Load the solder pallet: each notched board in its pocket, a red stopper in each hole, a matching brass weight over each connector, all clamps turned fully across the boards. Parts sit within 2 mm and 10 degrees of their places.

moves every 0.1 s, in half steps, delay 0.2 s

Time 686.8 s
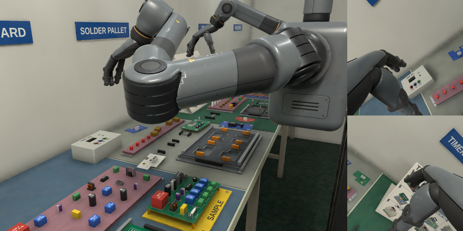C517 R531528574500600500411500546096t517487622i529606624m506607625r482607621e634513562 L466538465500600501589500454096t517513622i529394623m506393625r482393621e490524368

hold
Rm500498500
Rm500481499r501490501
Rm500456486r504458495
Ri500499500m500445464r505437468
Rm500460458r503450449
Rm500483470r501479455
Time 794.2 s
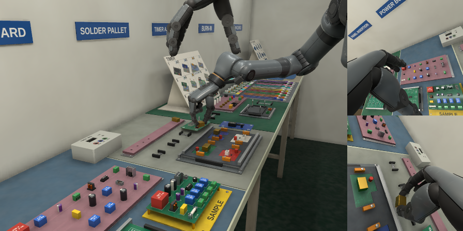C517 R524578485498600500404498472008t516529623i525562625m506545564r486542557e627532535 L514508391500600500600500497096t517513622i529394623m506393625r482393621e577494314

R560506400498454500500
R559512405498460500500
R542530435498472498500
R520544469498484498500
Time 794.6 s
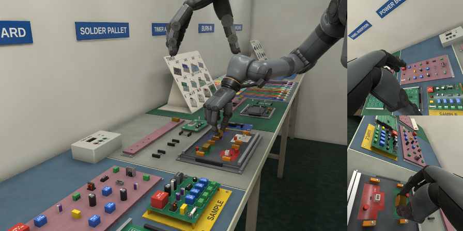C517 R537579464498600499420498439008t516529623i525562625m506545564r486542557e626531536 L514508391500600500600500497096t517513622i529394623m506393625r482393621e577494314

R506532489498492500500
hold
hold
hold
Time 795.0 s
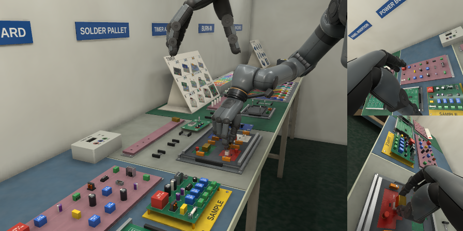C517 R541585457499600498428498431008t516529623i525562625m506545564r486542557e626533534 L514508391500600500600500497096t517513622i529394623m506393625r482393621e577494314

R500506502
R499512504498500500500
R498512502
R498508500
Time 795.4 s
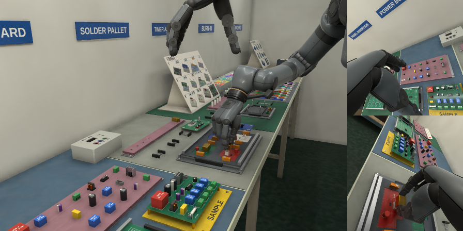C517 R541586457499600498428498431008t516529623i525562625m506545564r486542557e626533534 L514508391500600500600500497096t517513622i529394623m506393625r482393621e577494314

R498508500
R498506500
R500506500
R500506500
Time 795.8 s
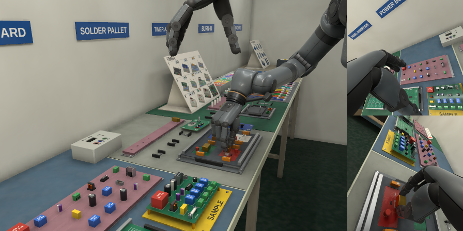C517 R541588458499600497428497431008t516529623i525562625m506545564r486542557e626534534 L514508391500600500600500497096t517513622i529394623m506393625r482393621e577494314

R502504500
R502502500
hold
hold
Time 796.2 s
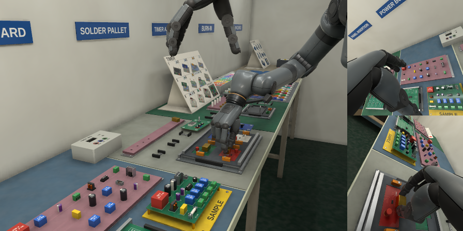C517 R541589458499600497428497431008t516529623i525562625m506545564r486542557e626534533 L514508391500600500600500497096t517513622i529394623m506393625r482393621e577494314

hold
R500500500t502509498i499491497
Rt501500500i500499500
R500502500t500499500i500501500
Rt500499500i500501500
R500500500t500498500i500502500
Rt500498500i500502500
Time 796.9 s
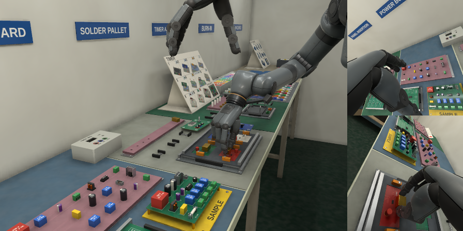C517 R541590458499600497428497431010t516527623i525563625m506545564r486542557e626534533 L514508391500600500600500497096t517513622i529394623m506393625r482393621e577494314

Rt501492500i501509500m500499504r500499504
Rt501494500i501508500m500499507r500499505
Rm500499507r500499505
Rt500499500m500500506r500499505
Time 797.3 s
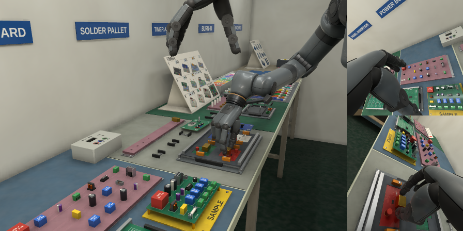C517 R541590458499600497428497431018t517522623i526569625m506544566r487542559e626534533 L514508391500600500600500497096t517513622i529394623m506393625r482393621e577494314

Rm500500504r500499505
Rm500500503
hold
Rr500500501
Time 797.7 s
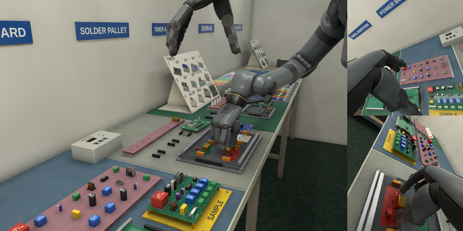C517 R541590458499600497428497431022t517520623i526573625m506543574r487540565e626534533 L514508391500600500600500497096t517513622i529394623m506393625r482393621e577494314

R500498500
R500496500
R498480502
R497456507
R486448533502504500500
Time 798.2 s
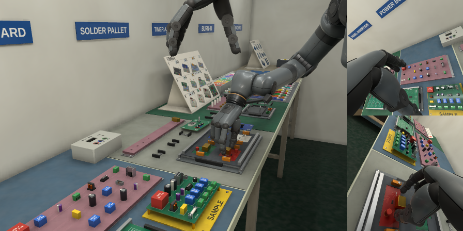C517 R541589458499600497428497431022t517520623i526573625m506543575r487540567e626534533 L514508391500600500600500497096t517513622i529394623m506393625r482393621e577494314

R464456576502506500500
R448474610500508500500
R443490621500510500500
R441498626502512498500
